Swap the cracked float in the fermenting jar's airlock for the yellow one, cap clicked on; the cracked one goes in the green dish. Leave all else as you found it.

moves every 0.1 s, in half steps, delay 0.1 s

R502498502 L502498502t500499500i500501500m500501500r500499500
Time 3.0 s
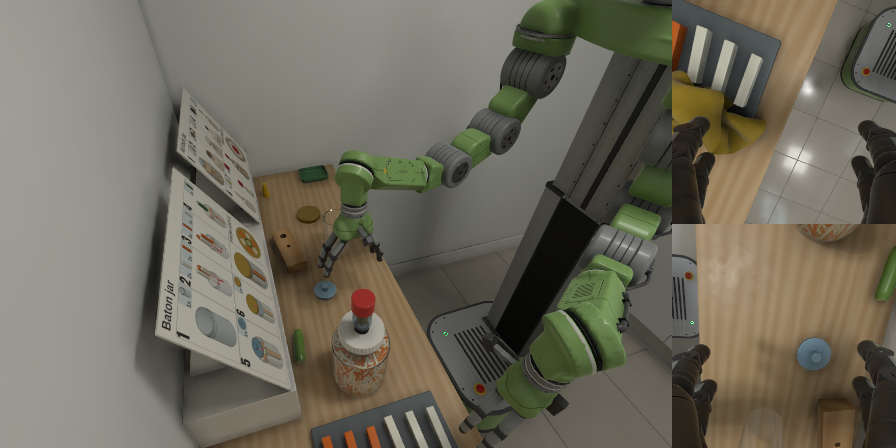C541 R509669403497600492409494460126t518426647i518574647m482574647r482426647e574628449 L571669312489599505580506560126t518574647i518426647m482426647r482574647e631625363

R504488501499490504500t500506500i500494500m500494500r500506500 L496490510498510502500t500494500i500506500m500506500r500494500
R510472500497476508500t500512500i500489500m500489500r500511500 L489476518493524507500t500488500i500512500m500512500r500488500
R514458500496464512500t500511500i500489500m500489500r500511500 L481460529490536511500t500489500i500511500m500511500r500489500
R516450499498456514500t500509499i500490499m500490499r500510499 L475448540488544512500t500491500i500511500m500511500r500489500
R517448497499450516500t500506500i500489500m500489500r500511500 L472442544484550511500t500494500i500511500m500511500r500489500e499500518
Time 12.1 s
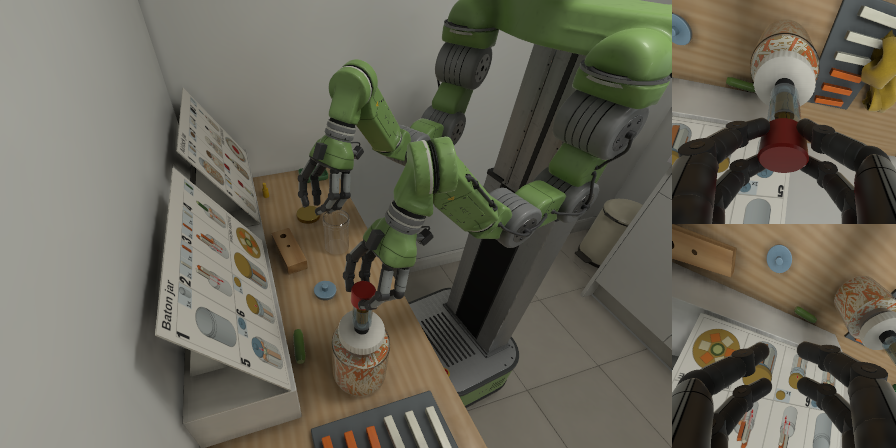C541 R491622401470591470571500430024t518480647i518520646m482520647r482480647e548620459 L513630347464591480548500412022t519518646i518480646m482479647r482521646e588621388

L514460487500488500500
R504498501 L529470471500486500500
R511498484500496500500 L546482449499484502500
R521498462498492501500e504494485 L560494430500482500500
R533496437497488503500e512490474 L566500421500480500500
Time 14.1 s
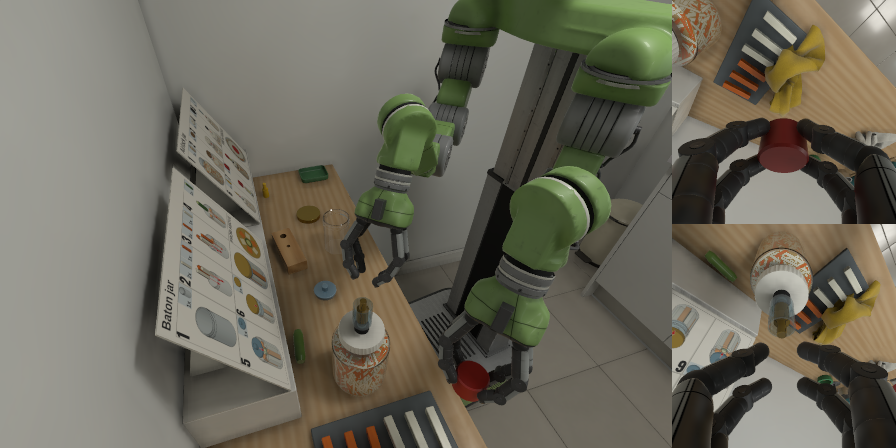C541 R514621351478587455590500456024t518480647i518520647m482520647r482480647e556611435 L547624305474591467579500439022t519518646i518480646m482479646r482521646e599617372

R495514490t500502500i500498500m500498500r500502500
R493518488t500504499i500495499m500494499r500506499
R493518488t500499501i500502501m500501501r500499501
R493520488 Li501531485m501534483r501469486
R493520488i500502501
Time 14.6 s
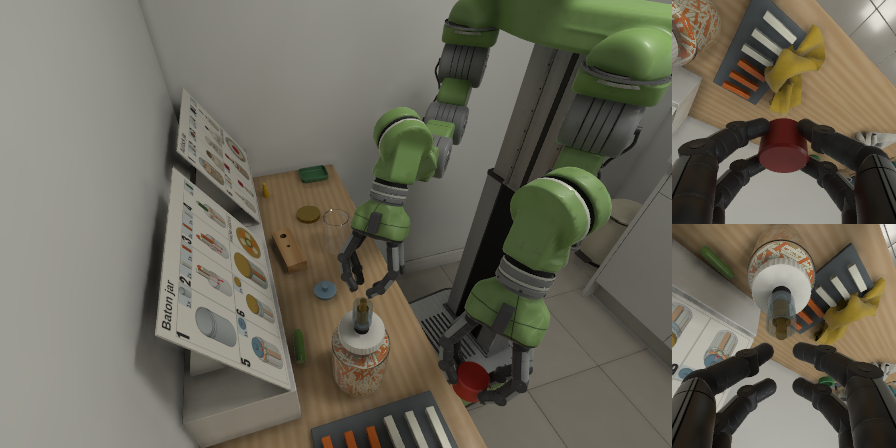C541 R512626346478587456590500456018t518483647i518517646m482516646r482484646e556612434 L547624305474591467579500439022t519518646i518480646m482479646r482521646e599617372

R495522490
R495524495m500501500r500499500 Li501531485m501533484r501469486
R497522497
R498518499t500503500i500497500m500497500r500503500
R500510500t500506500i500495500m500495500r500505500 Li501531485m501534484r501469486
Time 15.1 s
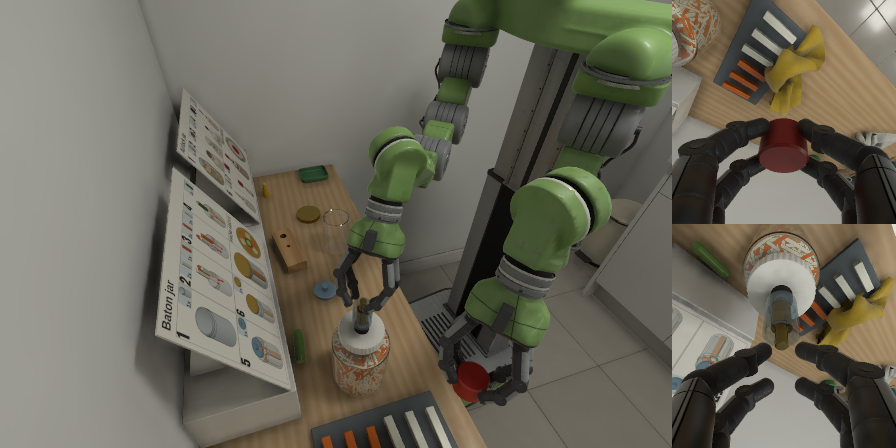C541 R511632344478587456590500456019t518482647i518518647m482518647r482482647e555613433 L547624305474591467579500439022t519518646i518480646m482479646r482521646e599617372

R501504502i500495500
Rt500506500i500494500m500495500r500505500
R501500504t500501500i500497500m500495500r500505500
Ri500499499m500495500r500505500
Rm500495500r500505500
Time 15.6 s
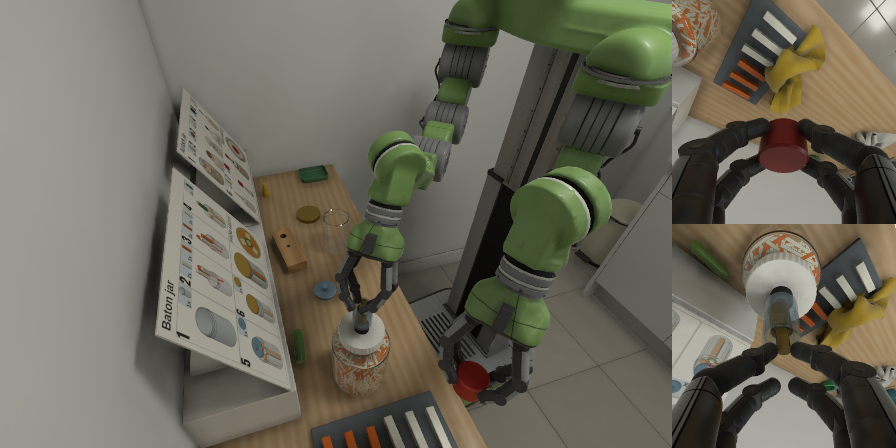C541 R511633344478587455590500456010t518487647i518513647m482510647r482490647e555614434 L547624305474591467579500439022t519518646i518480646m482479646r482521646e599617372

Rm500495500r500505500
Rt500504498i500495498m500497498r500503498
R501492502t500508496i500489496m500492495r500508495
R501482502t500512495i500483493m500486492r500514492 Lt499480492i501531485m501533484r501469487
R503474505t500512495i500482493m500486493r500514493 Li501531485m501533484r501469487
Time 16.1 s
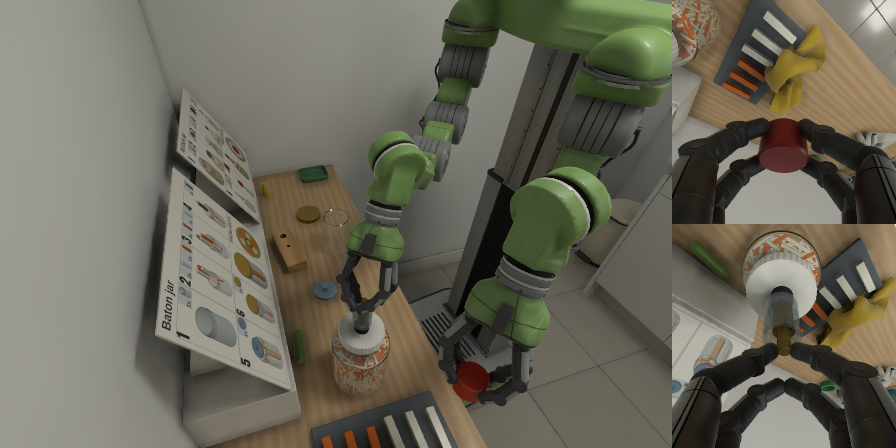C541 R511633344478587455590500456008t518489646i518513646m482506645r482494645e555614434 L547624305474591467579500439022t519518646i518480646m482479646r482521646e599617372

R503470505i500483493 Li501531484m501534483r501469486
R501470502 Li501531485m501534483r501469486
R501468502
R501470504
R501468504 Li501531485m501534484r501469486
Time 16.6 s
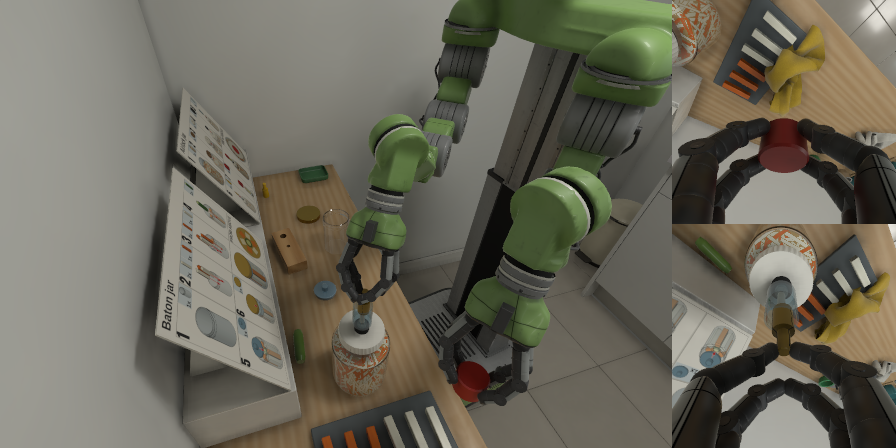C541 R511624344478587455590500456007t518489646i518512646m482506645r482494645e555608432 L547624305474591467579500439023t519518646i518480646m482479646r482521646e599617372

R501470504 Li501531485m501534484r501469486
R503470503 Li501531485m501534484r501469486
R503476503 Li501531484m501534483r501469486
Li501531484m501534483r501469486
R501496504 Li501531485m501534484r501469486
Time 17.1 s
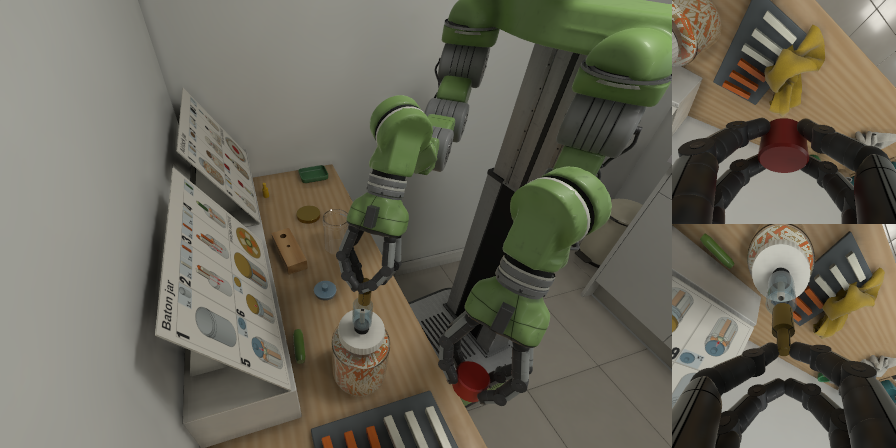C541 R511619344478587455590500456007t518489646i518512646m482506645r482494645e554605431 L547624305474591467579500439023t519518646i518480646m482479646r482521646e599617372

Li501531485m501534484r501469486
Li501531484m501534483r501469486
Li501531484m501534483r501469486
R500498506 Li501531485m501534484r501469486
R498502522499502502500 Lt499480491i501531485m501534484r501469486
R492506543499508502500 Li501531484m501534483r501469486
R486514571500514500500 Li501531484m501534483r501469486
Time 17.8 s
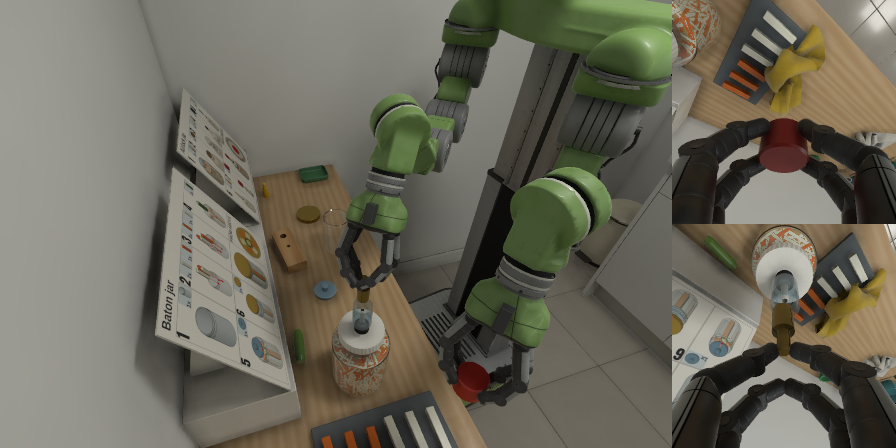C541 R510619348476586456588501453007t518489646i518512646m482506645r482494645e554608433 L547624305474591467579500439023t519519646i518480646m482479646r482521646e599617372

R480516590499518498500 Li501531485m501533484r501469486
R477520602501522498500 Li501531485m501533484r501469486
R475520607500524500500 Li501531484m501534483r501469486
R477520608502522501500 Li501531484m501534483r501469486
R478520606502522499500 Li501531484m501534483r501469486
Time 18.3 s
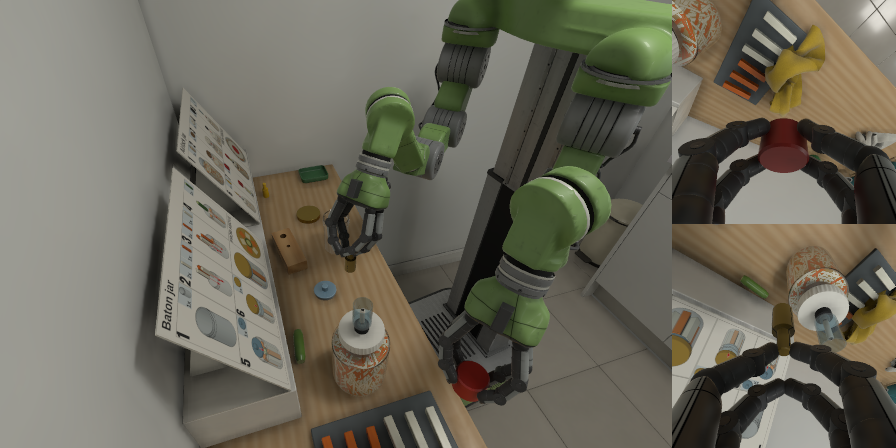C541 R504624371469586459579499439007t518489646i518512646m482506645r482494645e555619444 L547624305474591467579500439023t519519646i518480646m482479646r482521646e599617372

R476520605502524499500 Li501531485m501533484r501469486
R475520607502524499500 Li501531485m501533484r501469486
R475520607502524499500 Li501531484m501534483r501469486
R475522607501524498500 Li501531484m501534483r501469486
R475522607500522500500 Li501531484m501533483r501469486
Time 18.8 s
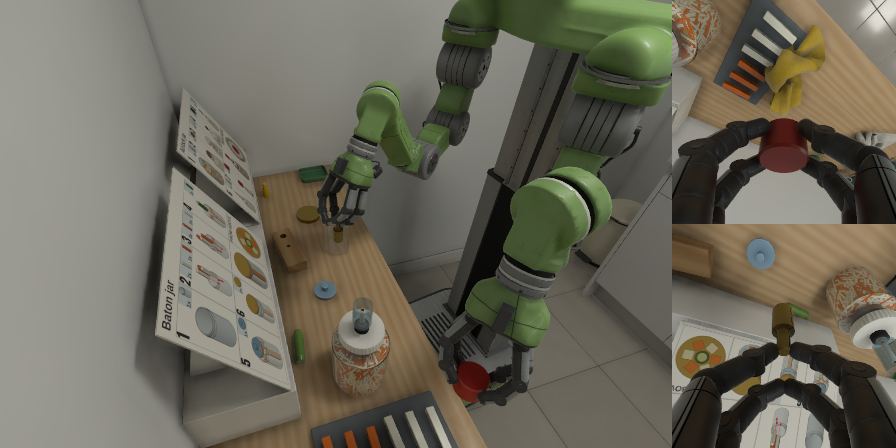C541 R497630401461586467563499423007t518489646i518512646m482506645r482494645e557631463 L547624305474591467579500439023t519519646i518480646m482479646r482521646e599617372

R475522607502522501500 Li501531485m501533484r501469486
R475520607502524499500 Li501531484m501533484r501469486
R475520607502524499500 Li501531484m501533484r501469486
R475522607502524499500 Li501531484m501533484r501469486
R475522607500524500500 Li501531484m501533484r501469486
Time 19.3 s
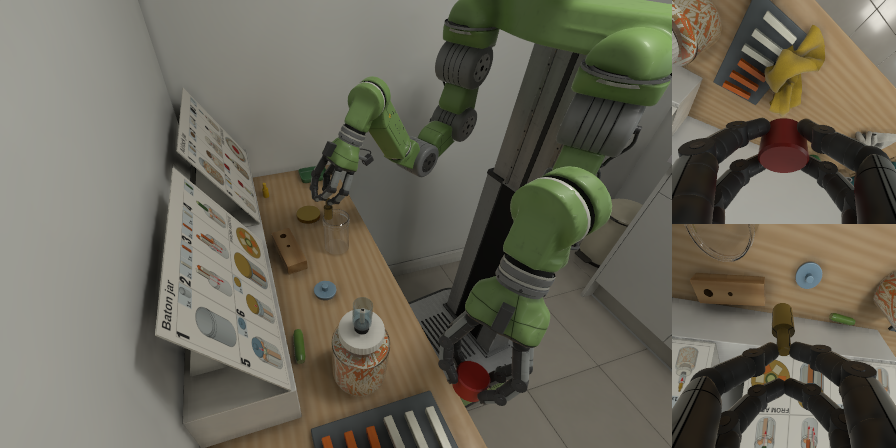C541 R490635429456586475547499411007t518489646i518512646m482506645r482494645e560638477 L547624305474591467579500439023t519519646i518480646m482479646r482521646e599617372

R475522607500524500500 Li501531484m501533484r501469486
R475522607502524499500 Li501531484m501533484r501469486
R474520607502524499500 Li501531484m501533484r501469486
R476520605500522500500 Li501531484m501533484r501469486
R476522605500522500500 Li501531484m501533484r501469486
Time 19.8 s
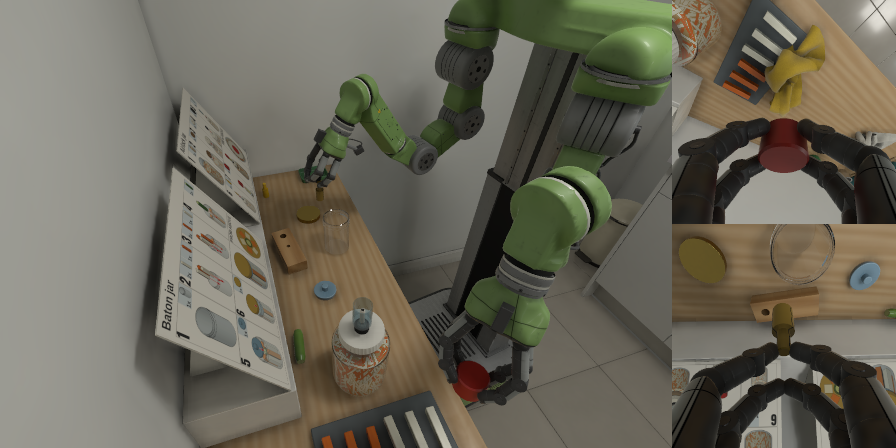C541 R484641457452586484527498404007t518489646i518512646m482506645r482494645e562643488 L547624305474591467579500439023t519519646i518480646m482479646r482521646e599617372

R478522606502524501500 Li501531484m501533484r501469486
R482520607502524501500 Li501531484m501533484r501469486
R489520609500524500500 Li501531484m501533484r501469486
R498520608501524498500 Li501531484m501533484r501469486
R507520608502524499500 Li501531484m501533484r501469486
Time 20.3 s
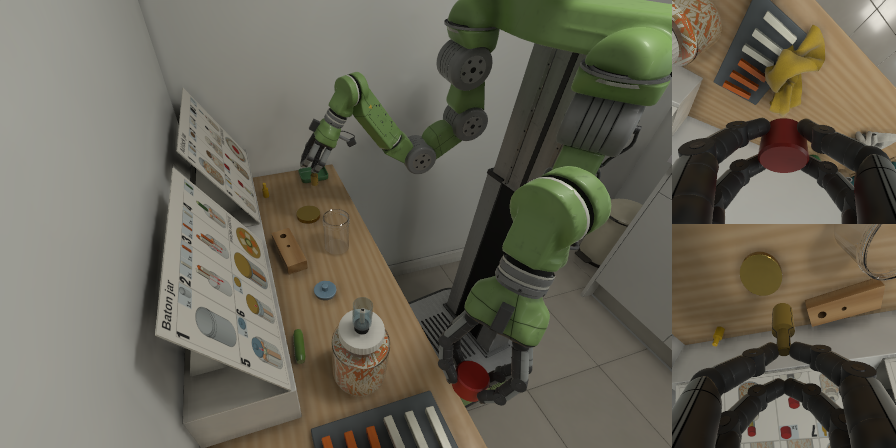C541 R480647485450586494507497400007t518489646i518512646m482506645r482494645e565647496 L547624305474591467579500439023t519519646i518480646m482479646r482521646e599617372

R515518606502524501500 Li501531484m501533484r501469486
R524520605502524501500 Li501531484m501533484r501469486
R527524603500524500500 Li501531484m501533484r501469486
R525526603500524500500 Li501531484m501533484r501469486
R518534603501524498500 Li501531484m501533484r501469486
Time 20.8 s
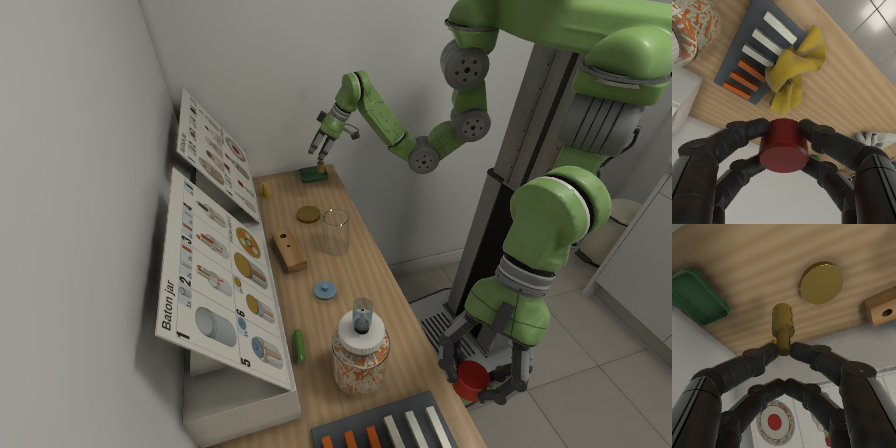C541 R485653513450586505485497401007t518489646i518512646m482506645r482494645e572651501 L547624305474591467579500439023t519519646i518480646m482479646r482521646e599617372

R513540601502524499500 Li501531484m501533484r501469486
R505546597502524501500 Li501531484m501533484r501469486
R500552594500524500500 Li501531484m501533484r501469486
R496554588500524500500 Li501531484m501533484r501469486
R491552581502522501500 Li501531484m501533484r501469486
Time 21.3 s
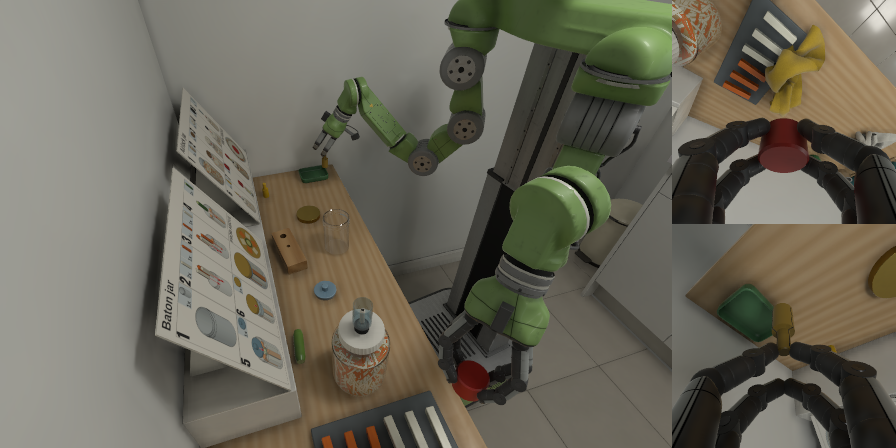C541 R486664537452587514467497406007t518489646i518512646m482506645r482494645e574655504 L547624305474591467579500439023t519519646i518480646m482479646r482521646e599617372

R493542562502516501500 Li501531484m501533484r501469486
R494530542502510501500 Li501531484m501533484r501469486
R498514522502506501500 Li501531484m501533484r501469486
Li501531484m501533484r502469486
Li501531484m501533484r502469486
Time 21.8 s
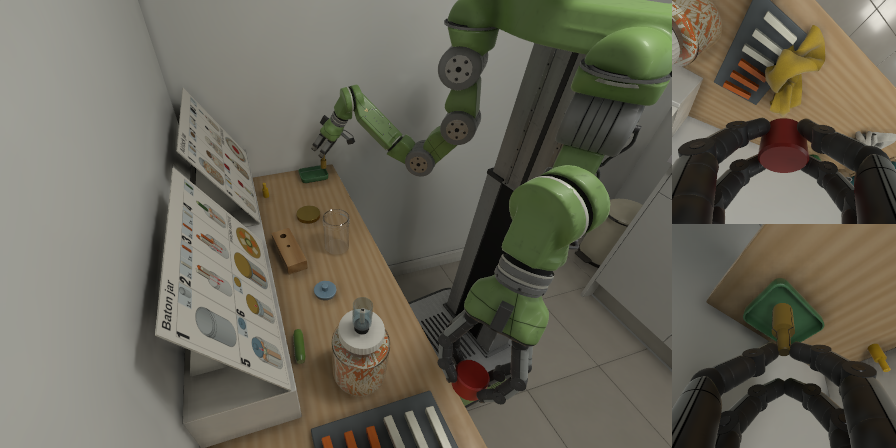C541 R485672549454587520457498410007t518489646i518512646m482506645r482494645e573657506 L546624305474591467579500439023t519519646i518480646m482479646r482521646e599617372

Li501531484m501533484r502469486
Li501531484m501533484r502469486
Li501531484m502533484r502469486
R502500501 Li501531484m502533484r502469486
R502500499 Li501531484m502533484r502469486
Li502531484m502533484r502469486
Li502531484m502533484r502469486
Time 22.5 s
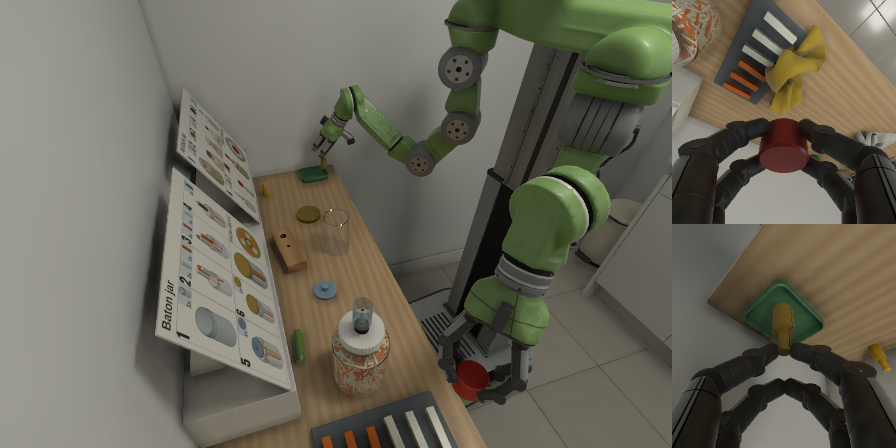C541 R485672549454587520457498410007t518489646i518512646m482506645r482494645e573657506 L546624305475591467579500439023t519519646i518480646m482479646r482521646e598617372

Li502531484m502533484r502469486
Rt500511496i500482492 Li502531484m502533484r502469486
R495502503 Li502531484m502533484r502469486
R483510508 Li502531484m502533484r502469486
R474516511 Li502531484m502533484r502469486
R471520513 Li502531484m502533484r502469486
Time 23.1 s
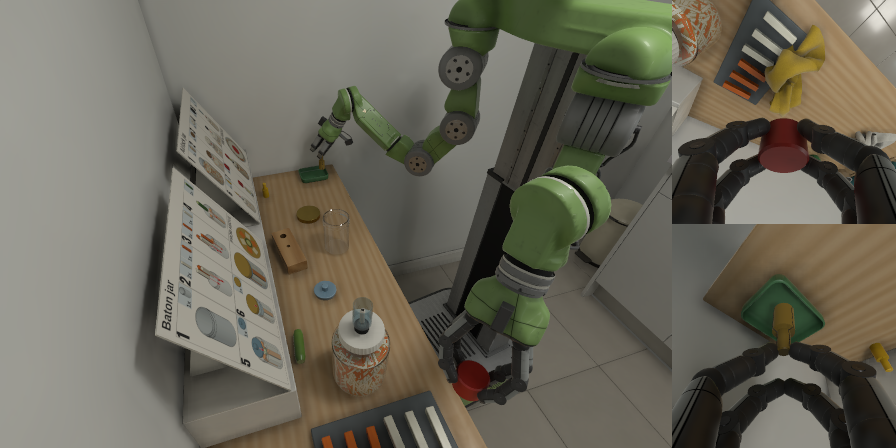C541 R481674550454587520457498410007t518489647i518512646m482506645r482494645e571657507 L547624305474591467579500439023t519519646i518480646m482479646r482521646e598617372

R473522513 Li502531484m502533484r502469486
R478524512 Li502531484m502533484r502469486
R483528508 Li502531484m502533484r502469486
R488530505 Li502531484m502533484r502469486
R495530503 Li502531484m502533484r502469486
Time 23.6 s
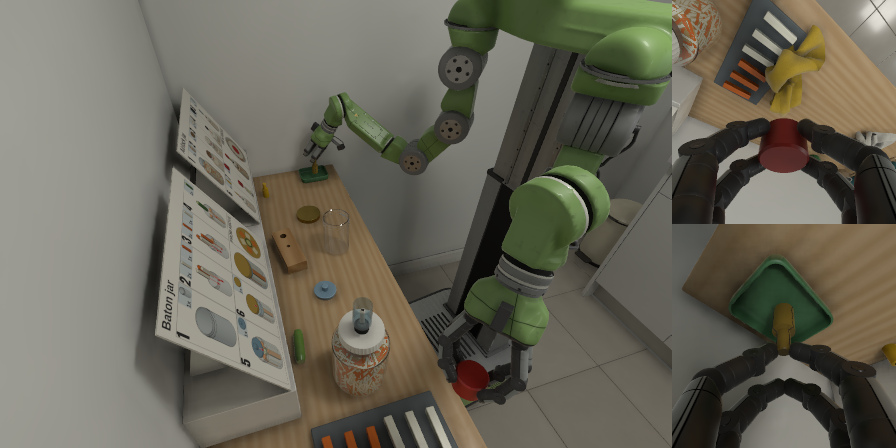C541 R475682552454587520457498410007t518489647i518512646m482506645r482494645e568657509 L546624305474591467579500439023t519519646i518480646m482479646r482521646e599617372

R499524502 Li502531484m502533484r502469486
R501516502 Li502531484m502533484r502469486
Li502531484m502533484r502469486
R502504501498500499500t500506498i500491497m500493497r500507497 Li502531484m502533484r502469486
R502504501t500499500i500499500m500499500r500501500 Li502531484m502533484r502469486
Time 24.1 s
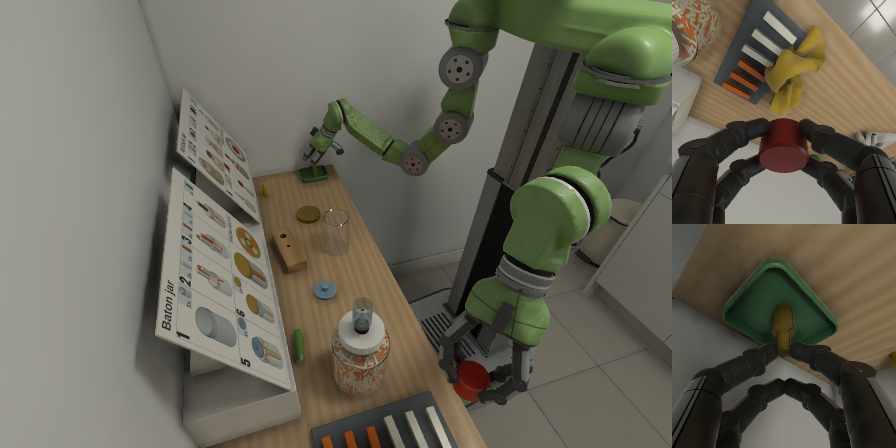C541 R475685552454587520457497410007t518489647i518512646m482506645r482494645e568658508 L547624305474591467579500439023t519519646i518480646m482479646r482521646e599617372

Ri500501500m500501500r500499500 Li502531484m502533484r502469486
Rt500498500i500501500m500502500r500498500 Li502531484m502533484r502469486
Rt500498499i500502499m500502499r500498499 Li502531484m502533484r502469486
Rt500497500i500502500m500502500r500498500 Li502531484m502533484r502469486
Rt500494500i500507500m500510501r500490501 Li502531484m502533484r502469486
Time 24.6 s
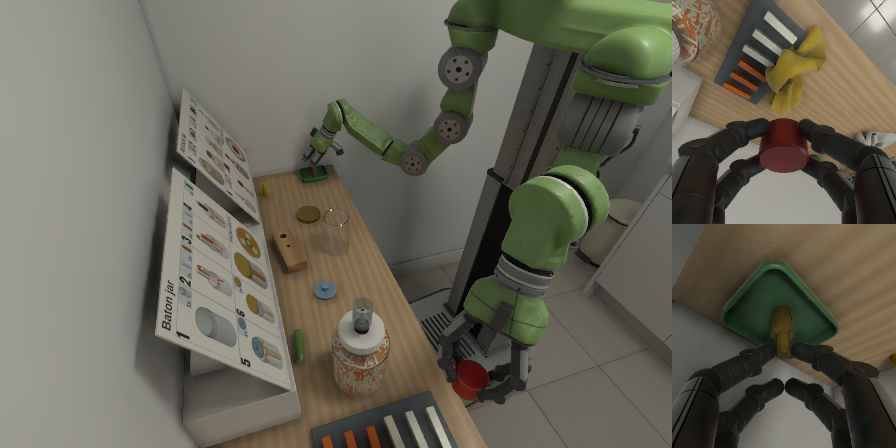C541 R475686553454587519457497410013t518486647i518514646m482508645r482492645e568658508 L546624306475591467579500439023t519519646i518480646m482479646r482521646e598617372

Ri500505500m500510501r500490501 Li502531484m502533484r502469486
Ri500503500 Li502531484m502533484r502469486
R502494501r500496501 Li502531484m502533484r502469486
R499478498500496500500i500501500m500503500r500497500 Li502531484m502533484r502469486
R494460492500492500500r500498500 Li502531484m502533484r502469486
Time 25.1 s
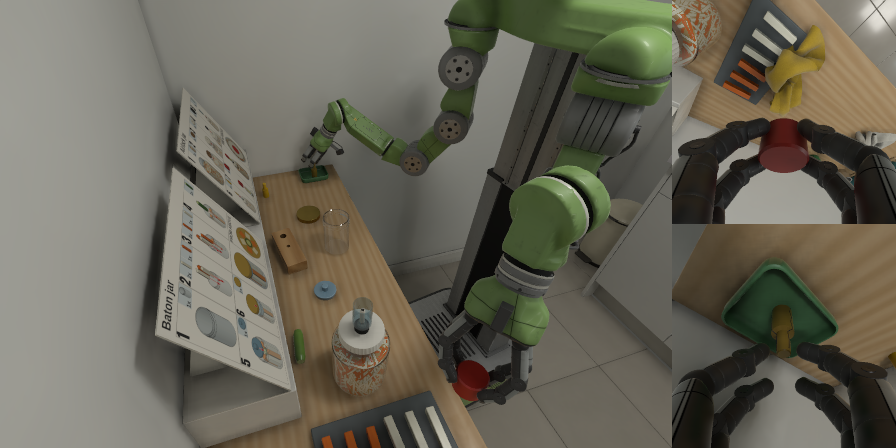C541 R475685552454587519457497410023t518480647i518519646m482518646r482482646e568658508 L546624305475591467579500439023t519519646i518480646m482479646r482521646e599617372

R476452474501488498500 Li502531484m502533484r502469486
R459456455501486498500 Li502531484m502533484r502469486
R441464437501484498500 Li502531484m502533484r502469486
R430472426501482498500 Li502531484m502533484r502469486
R426482418501480498500 Li502531484m502533484r502469486
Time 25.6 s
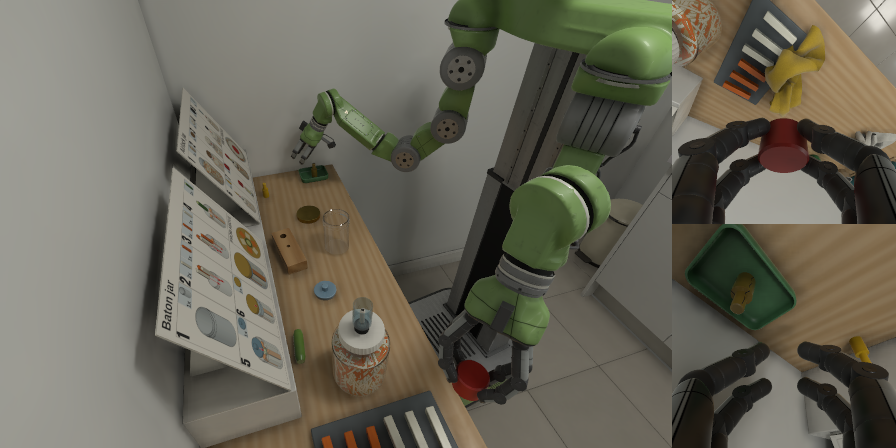C541 R464674541453587514468499405024t518480647i518520646m482520646r482480646e560654509 L547624305474591467579500439023t519519646i518480646m482479646r482521646e599617372

R426490418501480498500 Li502531484m502533484r502469486
R429496421500482500500 Li502531484m502533484r502469486
R434498427500482500500 Li502531484m502533484r502469486
R448498441500486500500 Li502531484m502533484r502469486
R465498461498490499500 Li502531484m502533484r502469486
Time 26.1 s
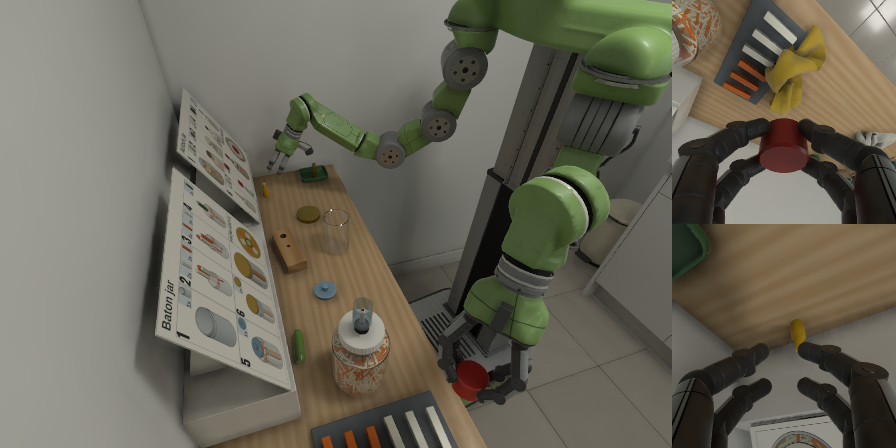C541 R444673519454588507485500401024t518480647i518520646m482520646r482480646e543647505 L546624305475591467579500439023t519519646i518480646m482479646r482521646e599617372

R483498480 Li502531484m502533484r502469486
Li502531484m502533484r502469486
Li502531484m502533484r502469486
Li502531484m502533484r502469486
Li502531484m502533484r502469486
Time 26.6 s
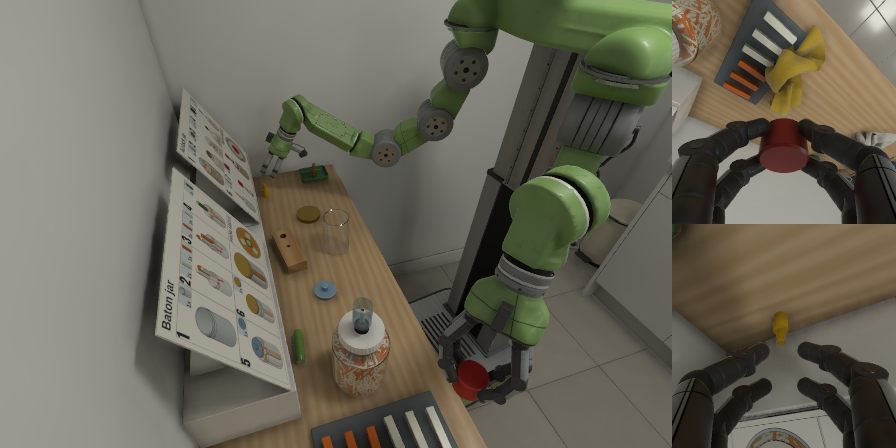C541 R441673517454588505487499401024t518480647i518520646m482520646r482480646e541646505 L547624305474591467579500439023t519519646i518480646m482479646r482521646e599617372

R502500501 Li502531484m502533484r502469486
R499506502t500502499i500499500r500501500 Li502531484m502533484r502469486
R498518501t500506498i500493498m500494498r500506498 Li502531484m502533484r502469486
R495528503t500501500i500498500m500499500r500502500 Li502531484m502533484r502469486
R495532503t500502500i500497500m500497500r500503500 Li502531484m502533484r502469486
R493532502t500498501i500502501m500501501r500498501 Li502531484m502533484r502469486
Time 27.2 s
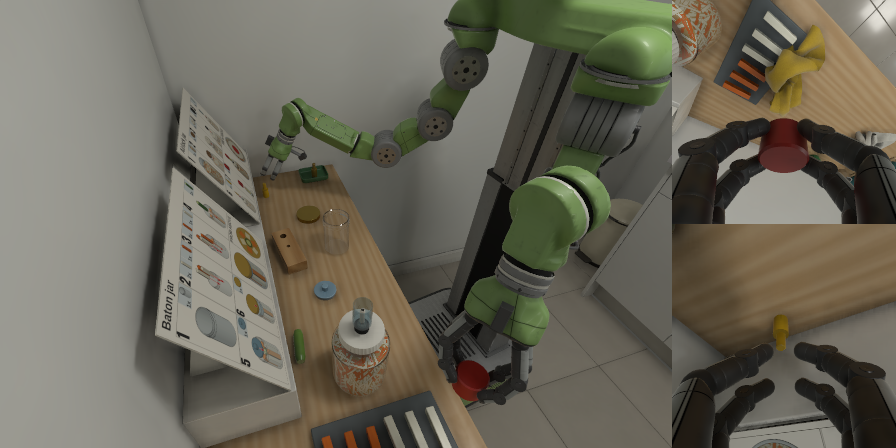C541 R440677517454588505487499401017t518483646i518517646m482517645r482483646e542647505 L546624305474591467579500439023t519519646i518480646m482479646r482521646e599617372

R493534502r500499501 Li502531484m502533484r502469486
R493534502 Li502531484m502533484r502469486
R495534503 Li502531484m502533484r502469486
R498530501 Li502531484m502533484r502469486
R498526501 Li502531484m502533484r502469486
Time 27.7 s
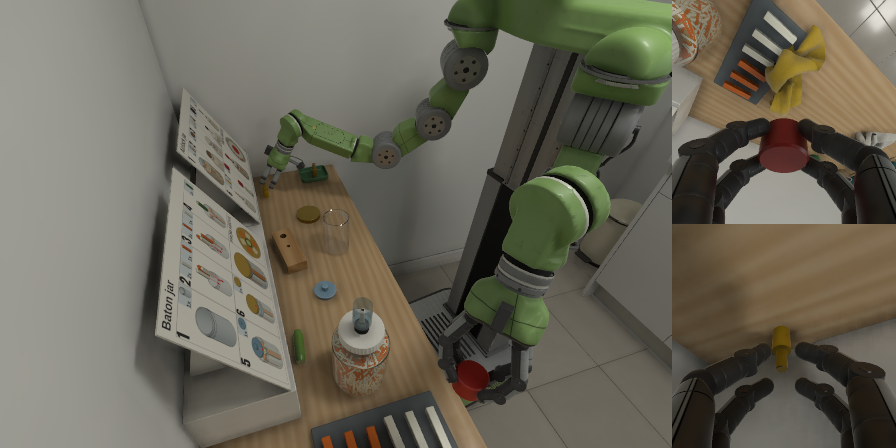C541 R438687518454588505487499401020t518482647i518518646m482518646r482482647e542648505 L546624305474591467579500439023t519519646i518480646m482479646r482521646e599617372

R500520500t500505500i500495500m500496501r500506500 Li502531484m502533484r502469486
R502510501 Li502531484m502533484r502469486
Rt500505500i500495500m500495500r500506500 Li502531484m502533484r502469486
Rt500505500i500495500m500494500r500506500 Li502531484m502533485r502469486
Rt500505500i500495500m500494500r500506500 Li502531484m502533485r502469486
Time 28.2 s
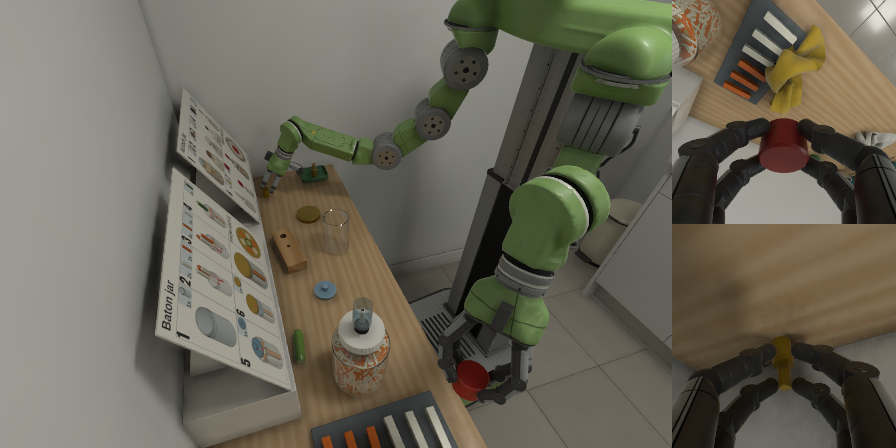C541 R437690518454588505487499401011t518487647i518514647m482514647r482487647e542649505 L546624305475591467579500439023t519519646i518480646m482479646r482521646e599617372

Rt500505500i500495500m500499499r500501499 Li502531484m502533484r502469486
Rt500505500i500495500m500500499 Li502531484m502533484r502469486
R502496501t500504500i500495500 Li502531484m502533484r502469486
R502488501t500502499i500497498m500493498r500507498 Li502531484m502533484r502469486
R502480501t500505497i500492496m500487496r500513496 Li502531484m502533484r502469486
